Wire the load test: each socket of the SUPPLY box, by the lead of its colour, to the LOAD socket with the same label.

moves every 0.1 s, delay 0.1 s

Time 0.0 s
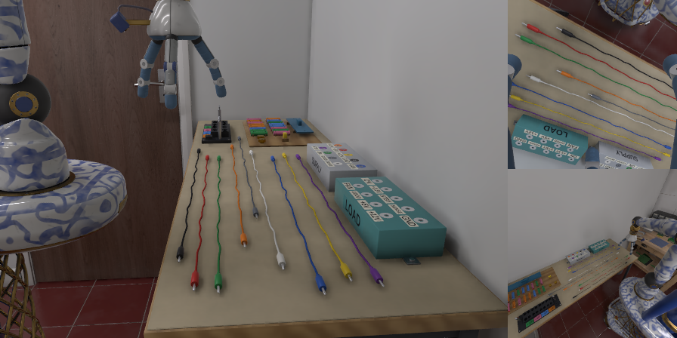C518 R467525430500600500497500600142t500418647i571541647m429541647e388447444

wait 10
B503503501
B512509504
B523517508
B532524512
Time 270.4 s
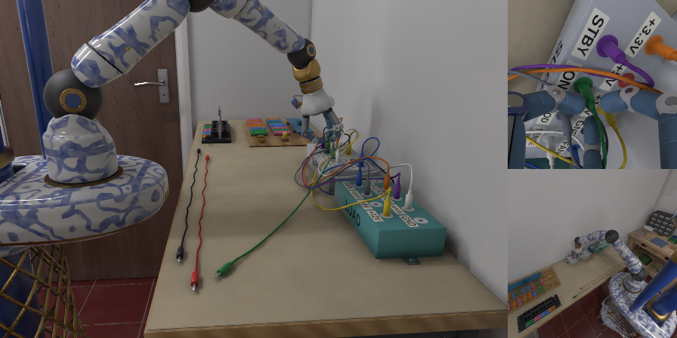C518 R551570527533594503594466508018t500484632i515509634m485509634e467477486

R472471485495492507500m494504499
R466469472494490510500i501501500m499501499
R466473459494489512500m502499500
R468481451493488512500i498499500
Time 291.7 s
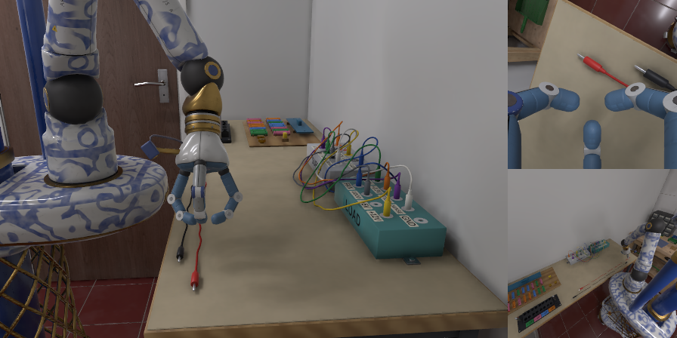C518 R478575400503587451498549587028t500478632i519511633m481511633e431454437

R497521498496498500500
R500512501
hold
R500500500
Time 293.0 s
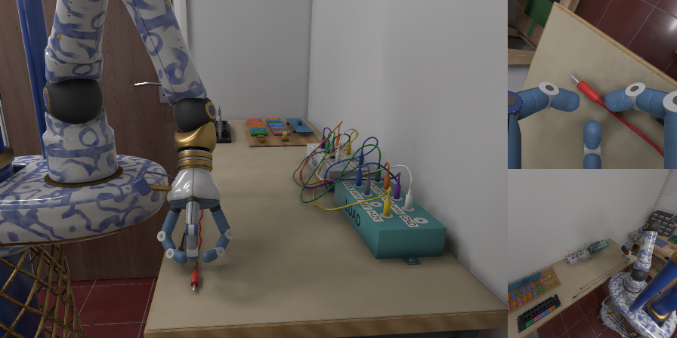C518 R476587393504584446493554584028t500478632i519511633m481511633e439461427

R501507490
R501507494
R500508497
R500508499
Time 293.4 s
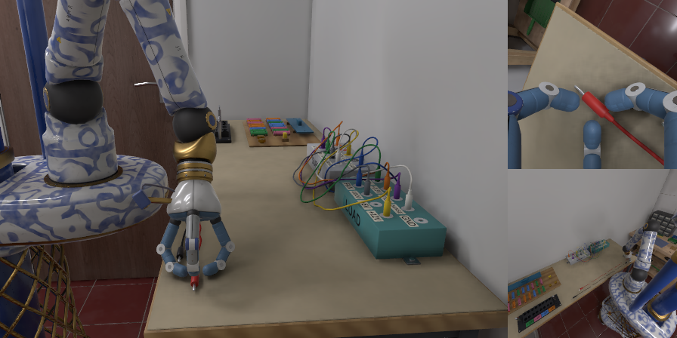C518 R477591389504584446492554584028t500478632i519511633m481511633e441464423

R500505501
R500504500i500502501m500502501
Rt500504500i496500501m504500501
hold
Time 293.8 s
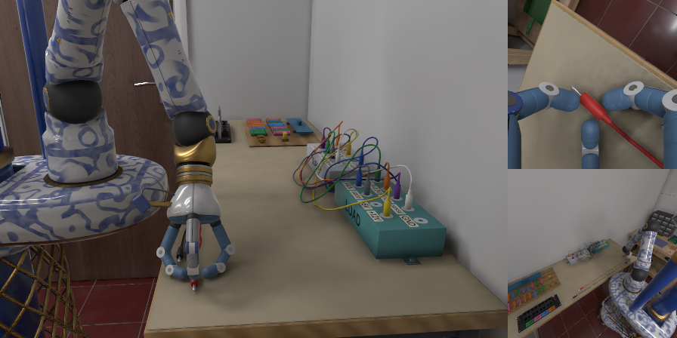C518 R477592389504584446493554584026t500478632i519508632m481508631e442465422

Rt500504500i495500501m504500501
Rt500504500i495500500m505500500
Rt500504500i495500500
Rt500504500i495500500m505500500
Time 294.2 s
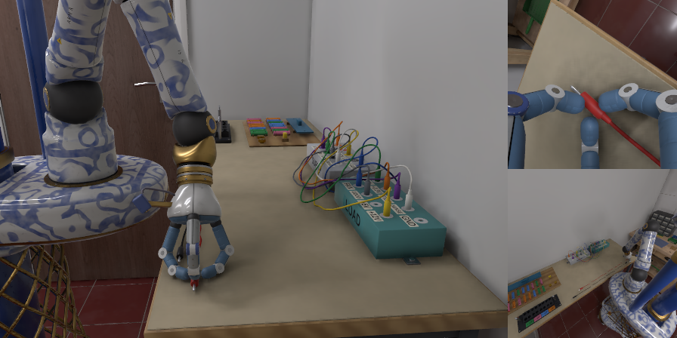C518 R477592389505584446493554584017t500484632i515506632m484506632e442465422

Rt500499500i495500501m505500501
Ri500502500
Rm505500500
Rt500502500i497500499m503501499
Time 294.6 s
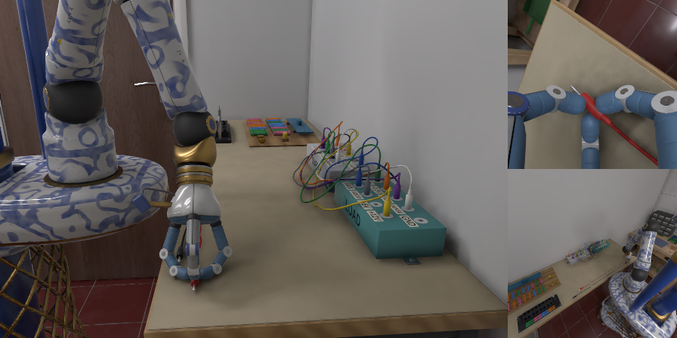C518 R477592389504584446492554584013t500484632i513505632m488504632e442465422

Rt500504498i494499497m504500497
Rt500505497i492498496m506499496
Rt500503499i494499497m505500497
Ri494499497
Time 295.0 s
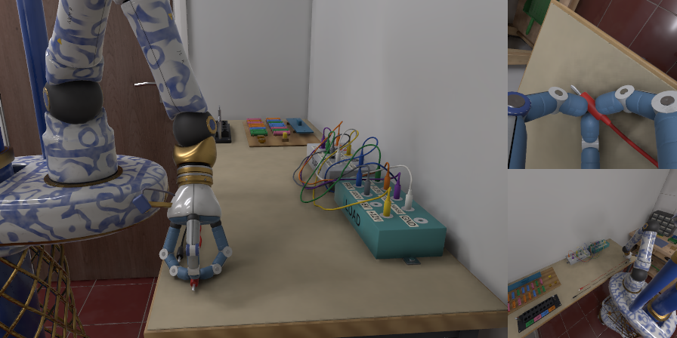C518 R477592389504584446492554584010t500487630i512505632m488504632e442465422

Ri493498497m506500497
Ri492498496m508499496
hold
R500500499
R499497499
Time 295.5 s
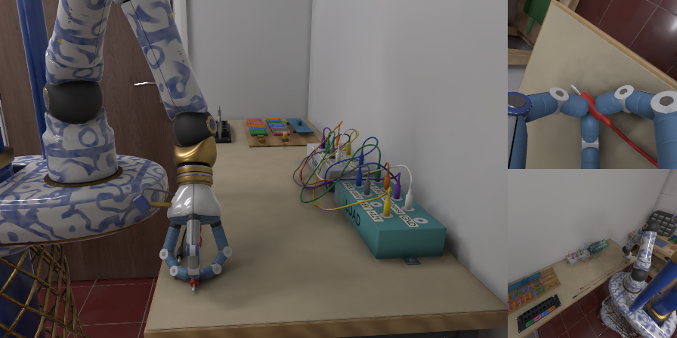C518 R477592389504584446492554584009t500487630i512505632m488504632e442465422

R499493499t500501500i491498494m508499494
R500489500
R501483500501502499500
R501476500503504497500m508499495
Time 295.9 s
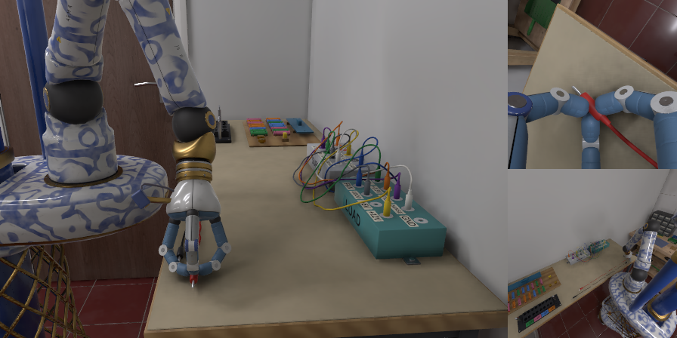C518 R477589389504584446492554584009t500487631i512505632m488505632e440463424

R504465502506509494500t500500501
R512454506510515491500e467478526
R525450511514518488500
R535455516515519487500
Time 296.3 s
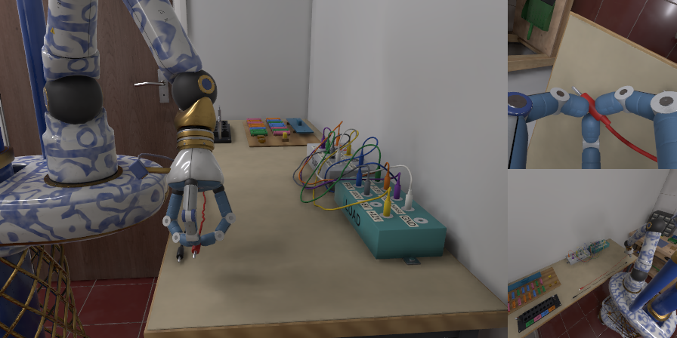C518 R479575391504588453508547588009t500487631i512505632m488505632e430455434

R543462521515519487500i491498494
R547468523516519487500
R549474524516520486500
R550478525516520486500
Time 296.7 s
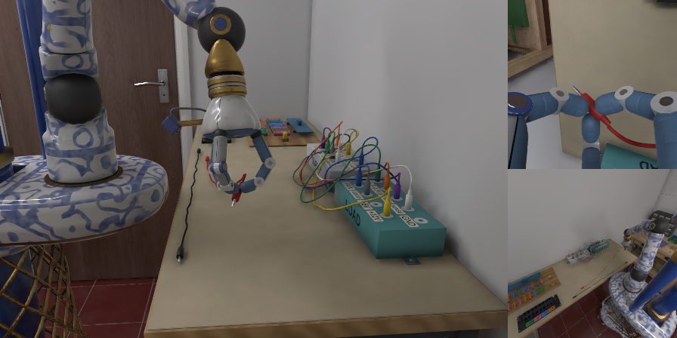C518 R496558400511595471541522589009t500487631i512505632m488505632e425452438

R551482526516520486500
R553487527516520486500i490499494
R554493528516520486500
R554498528516520486500e521513487
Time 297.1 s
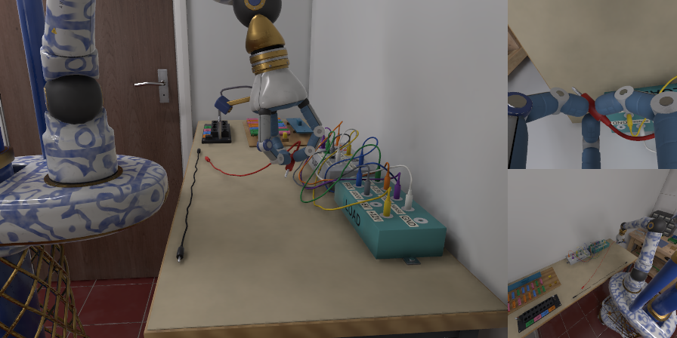C518 R518550411524596488567493574009t500487631i512505632m488505632e431455434

R553504528516521486500e523514488
R553509528516521486500
R552515528515520485500t500500501
R550522527515520485500
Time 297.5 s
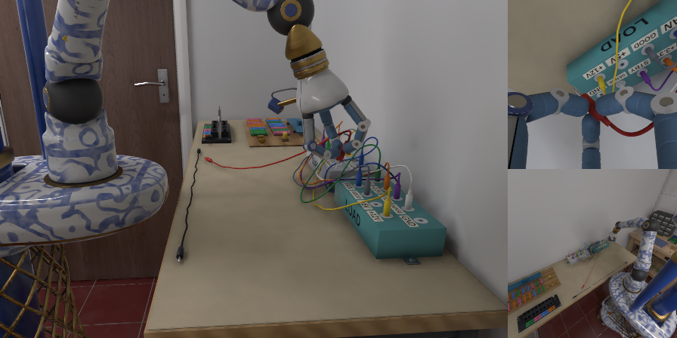C518 R541551424540591500581464546009t500487631i511506632m488505632e441461430

R540528522514519487500
R527533515512515489500
R514533509508510492500t500504497i492496495m508497495
R505527504505506495500
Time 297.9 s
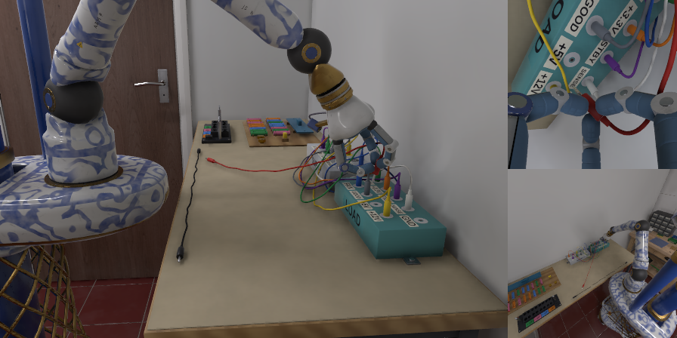C518 R558562433557582505581443515010t500487632i511506632m488505632e453467431

R500518502503503497500t500503498
R499508500
R500502500500501500500
hold
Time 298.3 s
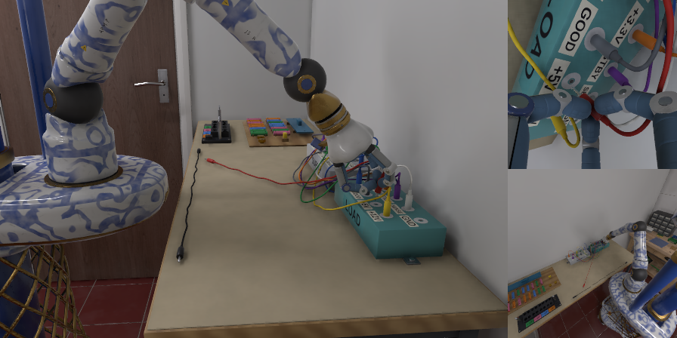C518 R560569434561579505579439507007t500490629i511504632m488505632e457470430

hold
hold
R499500500
R500502501
